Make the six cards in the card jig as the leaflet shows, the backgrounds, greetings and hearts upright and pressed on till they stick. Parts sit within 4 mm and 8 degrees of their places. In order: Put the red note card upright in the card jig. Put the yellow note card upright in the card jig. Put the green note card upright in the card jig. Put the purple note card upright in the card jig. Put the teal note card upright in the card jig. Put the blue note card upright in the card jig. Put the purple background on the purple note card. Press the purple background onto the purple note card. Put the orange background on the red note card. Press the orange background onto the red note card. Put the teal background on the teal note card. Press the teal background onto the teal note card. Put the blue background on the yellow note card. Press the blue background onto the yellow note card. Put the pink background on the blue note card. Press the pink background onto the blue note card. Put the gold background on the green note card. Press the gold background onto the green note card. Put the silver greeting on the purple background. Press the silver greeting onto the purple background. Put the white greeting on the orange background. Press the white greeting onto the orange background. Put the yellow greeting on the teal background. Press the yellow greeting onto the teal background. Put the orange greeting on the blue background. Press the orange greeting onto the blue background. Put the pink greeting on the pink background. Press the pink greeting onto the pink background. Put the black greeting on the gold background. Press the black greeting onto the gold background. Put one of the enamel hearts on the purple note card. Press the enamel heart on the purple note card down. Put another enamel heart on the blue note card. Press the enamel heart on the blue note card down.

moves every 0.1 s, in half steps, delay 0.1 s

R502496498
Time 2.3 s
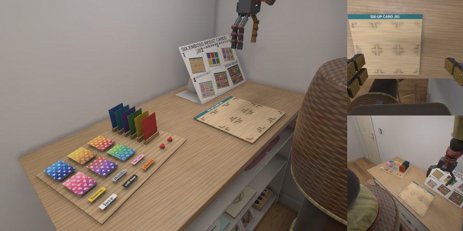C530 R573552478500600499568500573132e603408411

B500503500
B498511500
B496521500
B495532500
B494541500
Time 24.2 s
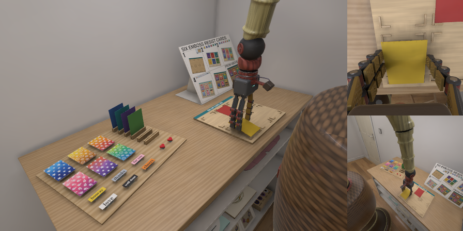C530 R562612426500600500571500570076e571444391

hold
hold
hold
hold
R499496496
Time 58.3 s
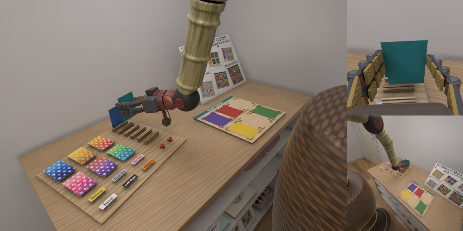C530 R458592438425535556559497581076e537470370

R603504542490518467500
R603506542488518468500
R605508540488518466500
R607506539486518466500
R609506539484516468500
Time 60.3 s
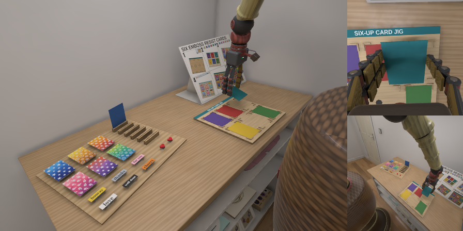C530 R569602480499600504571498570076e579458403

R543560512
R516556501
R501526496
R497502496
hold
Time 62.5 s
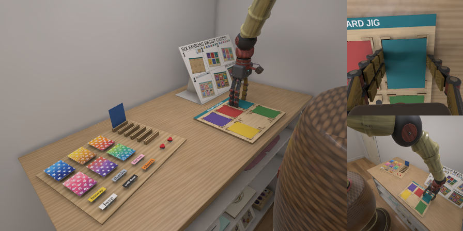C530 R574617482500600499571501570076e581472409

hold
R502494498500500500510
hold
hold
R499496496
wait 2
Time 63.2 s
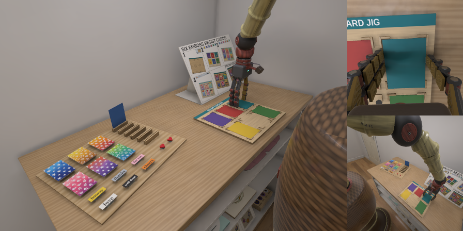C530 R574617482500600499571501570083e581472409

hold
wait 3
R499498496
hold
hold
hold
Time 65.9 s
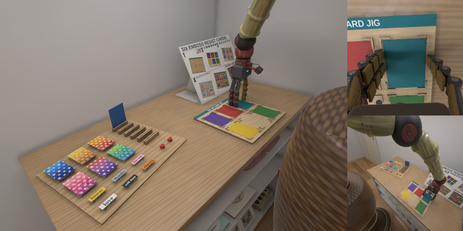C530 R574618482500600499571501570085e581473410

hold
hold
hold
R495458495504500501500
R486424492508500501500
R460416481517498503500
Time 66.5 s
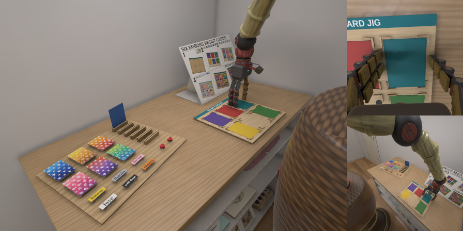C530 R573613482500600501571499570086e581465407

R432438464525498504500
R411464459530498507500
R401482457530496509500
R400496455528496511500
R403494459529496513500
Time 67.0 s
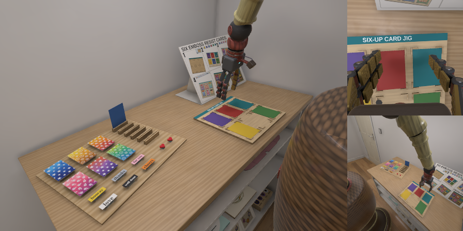C530 R552602473494597525570486570086e570450392

R414494461525496514500
R424492465521496513500
R433494469516498511500
R451494478512498510500
R469496485507498507500
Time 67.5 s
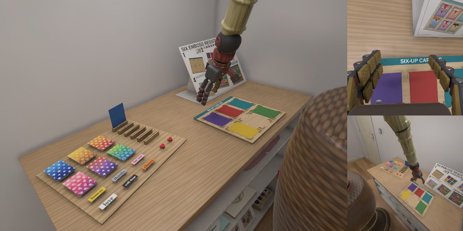C530 R532601464484588544570479568086e563450383

R478496490505498505500
R480496489505498505500
R481498487503498506500
R480496489505498505500
R480494489505498503500
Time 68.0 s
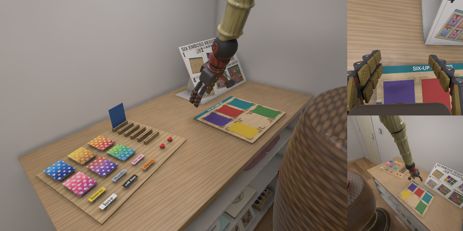C530 R526601462479585548570479568086e561450381

R482494489505500503500
R486494490505500503500
R484496491505498505500
R460494481510496510500
R426494465517494517500
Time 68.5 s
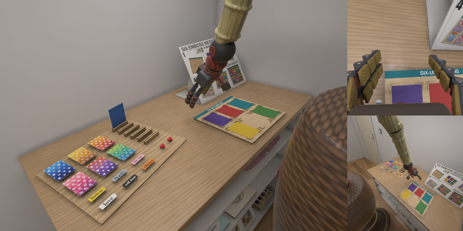C530 R520600460475582552570479568086e559451378

R404492454520494523500
R398494452521492527500
R398492452520488529500
R400494451518486531500
R400492455514484534500
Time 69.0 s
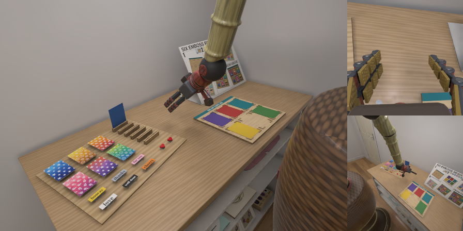C530 R495599448455564562570482569086e548459372

R402492455512482534500
R402490455512480534500
R404494452512480534500
R402496455510482535500
R399500461510484533500
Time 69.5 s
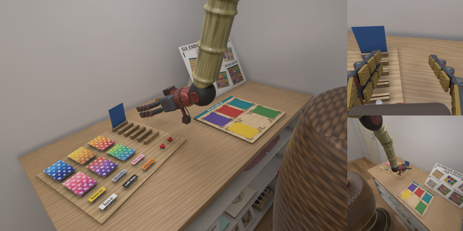C530 R468598437429539559562494578086e539474370

R408512474507486525500
R426528493503490514500
R452526505
R483512505
R500498502500498500500
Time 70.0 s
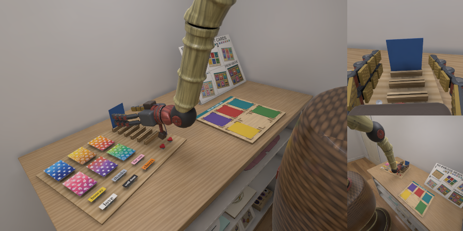C530 R448604433420526554556500583086e531487370

hold
hold
hold
hold
hold
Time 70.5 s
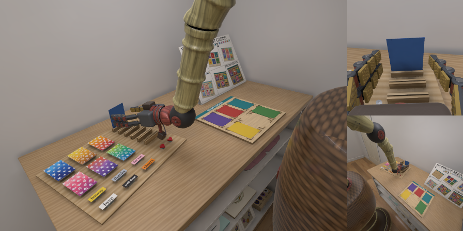C530 R448604433420526554556500583086e531487370

hold
hold
R505496503
hold
R504496501
hold
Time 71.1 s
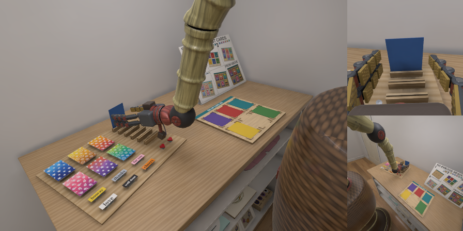C530 R448604434420526554556500583086e531487370

hold
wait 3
R486502511
R471508521
R468510524
R475506519
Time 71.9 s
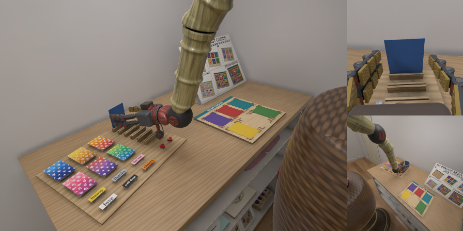C530 R444605436420526554556500583086e529491371

R488498510
hold
hold
hold
R502498500500500500488
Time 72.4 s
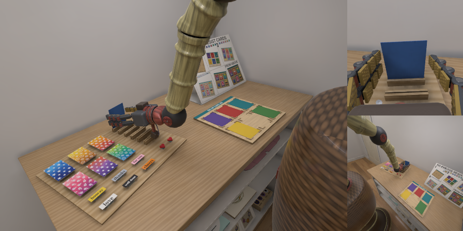C530 R442606438420526554556500583086e529492372

hold
hold
hold
hold
hold
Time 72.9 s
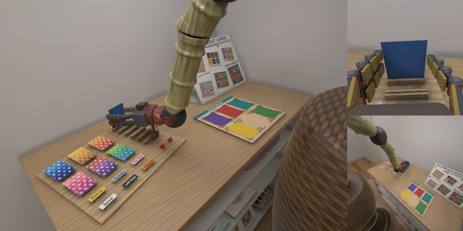C530 R441606438420526554556500583076e528492372

R502492500
R502474500
R504452501
R521432502497502496500
R543428502496504489500
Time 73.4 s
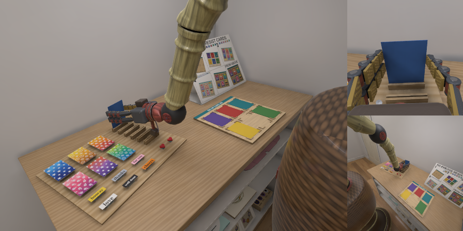C530 R442600438420526554556500583076e530483371

R576448504494506479500
R603480506493510471500
R615502505490514469500
R615506507490516467500
R615508505488514466500
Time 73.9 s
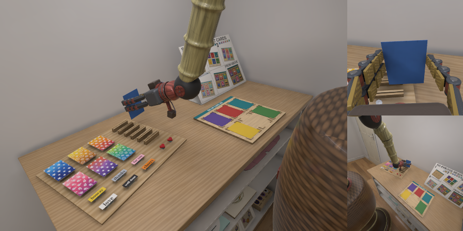C530 R465592439433547558562492578076e541462368

R615508507486514468500
R617508505486516468500
R619508505484514468500
R617506505480512471500
R617506505479512473500
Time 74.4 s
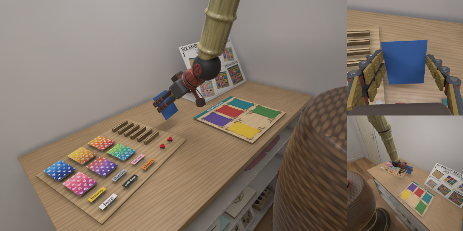C530 R495594441457570556567483572076e551448368

R617506505479510473500
R616506503477508474500
R616506503475508476500
R618506503476510478500
R618506503474508478500
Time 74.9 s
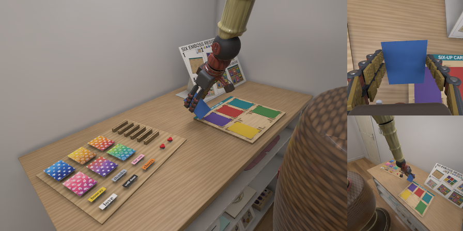C530 R525596442478588542568483571076e562440372

R618506503472508481500
R621504504472506483500
R625506506471506485500
R623504504469506487500
R620508500469506487500
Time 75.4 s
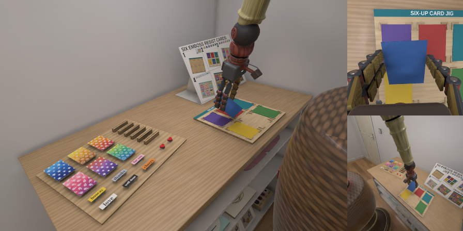C530 R556598443494598519570490571076e575439381

R610522502472504491500
R596540501476502492500
R563556499485502495500
R530562497
R507542495
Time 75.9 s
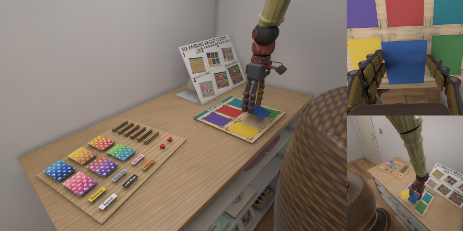C530 R579608444499600499571501570076e584449392

R501514496
hold
hold
hold
hold
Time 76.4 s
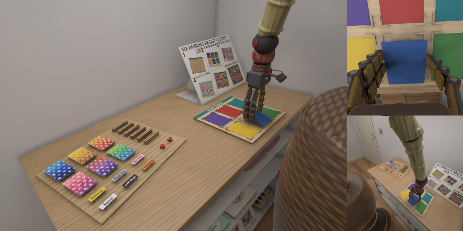C530 R579612443500600499571500570076e584451393

R498498498
hold
hold
R499496496
hold
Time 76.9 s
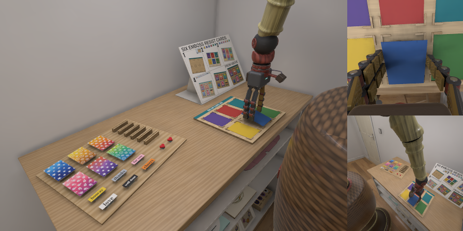C530 R579612443500600499572500570076e584451393

hold
R498506498
R496514499
R499514496
R502508498
R502506498500500500500
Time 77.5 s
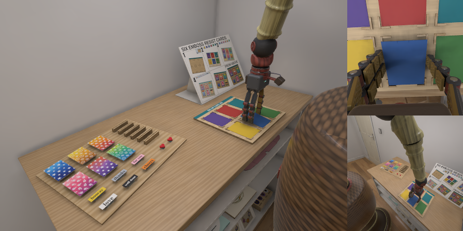C530 R578615443500600499571501570076e583453394

R500508498
R500506498
hold
hold
hold
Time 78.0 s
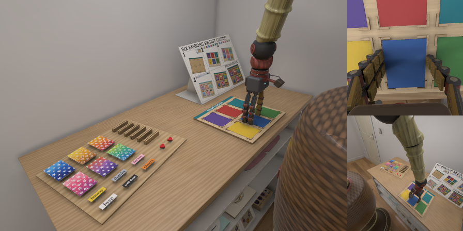C530 R578617443500600499571501570076e583455395

hold
R499496496
hold
R499496496
hold
hold
R501496496500500500510
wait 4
R500496498
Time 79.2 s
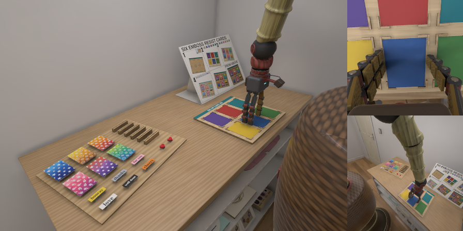C530 R578617443500600499571501570084e583455395

hold
hold
hold
hold
R491458494500500500484
R475426486
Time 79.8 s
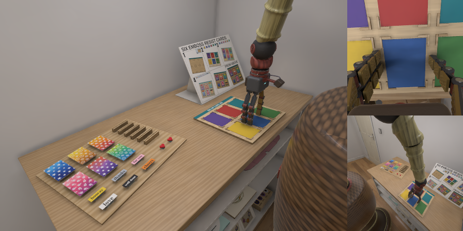C530 R578617443500600499571501570086e583453394

R446424473502498500500
R419448458500496500500
R402472453500496500500
R396490452498496500500
R397498450498494502500
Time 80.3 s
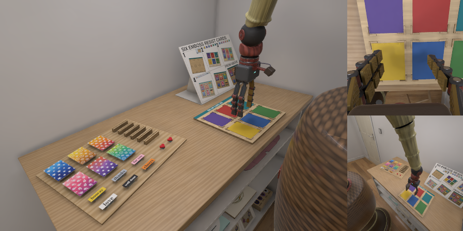C530 R559603434501600500570499572074e570442384

R398498452498494502500
R397496450498496502500
R395496448498496502500
R395496448500494502500
R395496448500494502500
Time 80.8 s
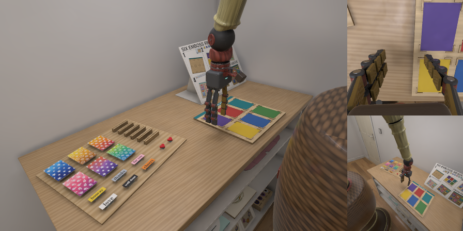C530 R532603422501600499566500575070e554441377

R395496448
R395496450498496502500
R397498450498494502500
R397498450
R397496450498496502500
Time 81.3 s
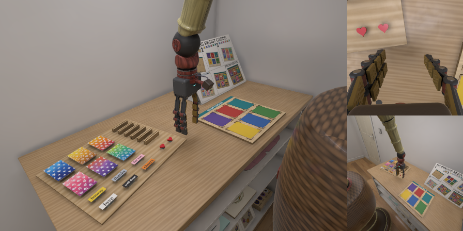C530 R504603409501600500563499578070e538443368

R396496452498494502500
R398496452500494502500
R400496451500496502500
R398496452499496504500
R400496451499494504500
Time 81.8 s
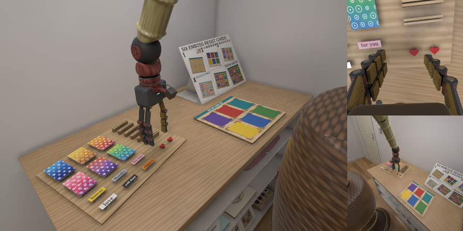C530 R476603396501600500560499580070e523448360

R400496453498494502500
R400496453498496502500
R400502453500496502500
R404508454
R422524461
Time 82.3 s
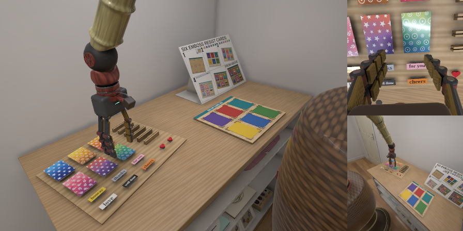C530 R448604383501600500556499583070e509456351

R444534472
R473526487
hold
hold
hold
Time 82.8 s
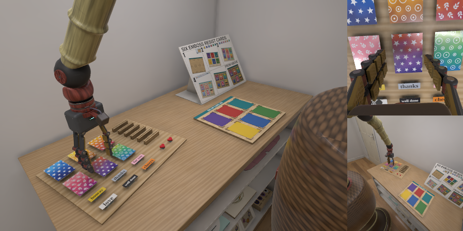C530 R437610378501600500556499583070e504462350

hold
hold
hold
R502498502
R505498503
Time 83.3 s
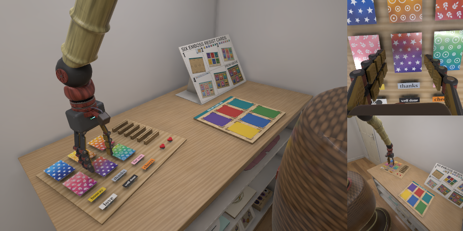C530 R437610378500600500556500583070e504463350

hold
hold
hold
R503514504
R501528506
